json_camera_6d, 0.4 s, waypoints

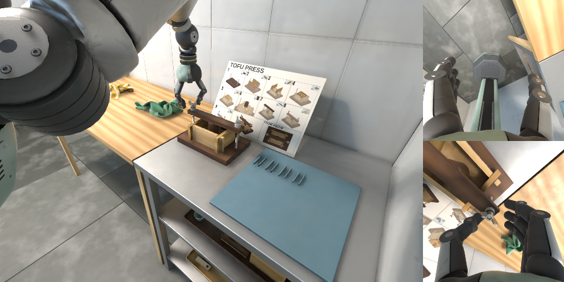R -82 -156 816, 0 83 56, -98 10 -16, 39, tips 0 -30 145, 23 28 147, 0 27 147, -23 28 147. L -499 -80 649, -1 83 55, 97 -12 19, 126, tips 0 76 145, 23 -74 147, 0 -74 147, -23 -74 147. Base. Camera 483, 0 -83 -55
{"right": {"position": [-0.082, -0.156, 0.816], "rotation": [0.188, 0.554, -0.811, -0.982, 0.102, -0.158], "gripper": 0.039, "thumb": [0.000, -0.030, 0.145], "index": [0.023, 0.028, 0.147], "middle": [0.000, 0.027, 0.147], "ring": [-0.023, 0.028, 0.147]}, "left": {"position": [-0.499, -0.080, 0.649], "rotation": [-0.222, -0.538, 0.813, 0.975, -0.118, 0.189], "gripper": 0.126, "thumb": [0.000, 0.076, 0.145], "index": [0.023, -0.074, 0.147], "middle": [0.000, -0.074, 0.147], "ring": [-0.023, -0.074, 0.147]}, "base": [0.000, 0.000, 0.000]}

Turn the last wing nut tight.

{"right": {"position": [-0.105, -0.144, 0.798], "rotation": [0.273, 0.539, -0.797, -0.962, 0.151, -0.227], "gripper": 0.042, "thumb": [0.000, -0.032, 0.145], "index": [0.023, 0.028, 0.147], "middle": [0.000, 0.028, 0.147], "ring": [-0.023, 0.028, 0.147]}, "left": {"position": [-0.500, -0.080, 0.648], "rotation": [-0.222, -0.539, 0.812, 0.975, -0.119, 0.188], "gripper": 0.126, "thumb": [0.000, 0.076, 0.145], "index": [0.023, -0.074, 0.147], "middle": [0.000, -0.074, 0.147], "ring": [-0.023, -0.074, 0.147]}, "base": [0.000, 0.000, 0.000]}
